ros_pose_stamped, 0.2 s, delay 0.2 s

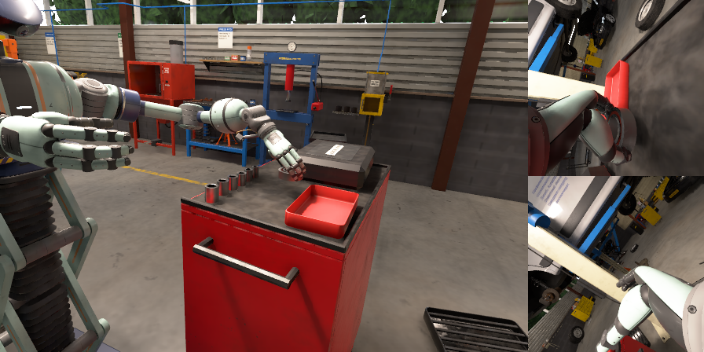R 573 -137 1249, 52 86 -3, 85 -52 -5, 96, tips 15 -12 123, 21 106 124, 4 106 125, -13 107 122. L 678 426 1052, 45 35 -82, -65 76 -4, 70, tips 16 -8 125, 21 -94 125, 4 -93 125, -13 -88 121. Camera 952 -461 1343, -36 88 -32, 92 40 6
right_pose: {position: {x: 0.5730, y: -0.1374, z: 1.2494}, orientation: {x: -0.634, y: -0.336, z: -0.598, w: 0.358}}
right_gripper: {position: 0.0960}
right_thumb: {thumb_x: 0.0149, thumb_y: -0.0120, thumb_z: 0.1231}
right_index: {index_x: 0.0211, index_y: 0.1056, index_z: 0.1242}
right_middle: {middle_x: 0.0039, middle_y: 0.1063, middle_z: 0.1253}
right_ring: {ring_x: -0.0125, ring_y: 0.1067, ring_z: 0.1216}
left_pose: {position: {x: 0.6783, y: 0.4264, z: 1.0523}, orientation: {x: -0.337, y: 0.892, z: 0.089, w: 0.288}}
left_gripper: {position: 0.0703}
left_thumb: {thumb_x: 0.0163, thumb_y: -0.0079, thumb_z: 0.1246}
left_index: {index_x: 0.0214, index_y: -0.0939, index_z: 0.1253}
left_middle: {middle_x: 0.0039, middle_y: -0.0925, middle_z: 0.1254}
left_ring: {ring_x: -0.0128, ring_y: -0.0881, ring_z: 0.1215}

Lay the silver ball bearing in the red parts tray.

right_pose: {position: {x: 0.5732, y: -0.1379, z: 1.2492}, orientation: {x: -0.633, y: -0.336, z: -0.598, w: 0.358}}
left_pose: {position: {x: 0.7491, y: 0.3736, z: 1.0668}, orientation: {x: -0.283, y: 0.910, z: 0.073, w: 0.294}}
left_gripper: {position: 0.0553}
left_thumb: {thumb_x: 0.0153, thumb_y: -0.0379, thumb_z: 0.1196}
left_index: {index_x: 0.0204, index_y: -0.0739, index_z: 0.1253}
left_middle: {middle_x: 0.0040, middle_y: -0.0820, middle_z: 0.1247}
left_ring: {ring_x: -0.0128, ring_y: -0.0883, ring_z: 0.1215}
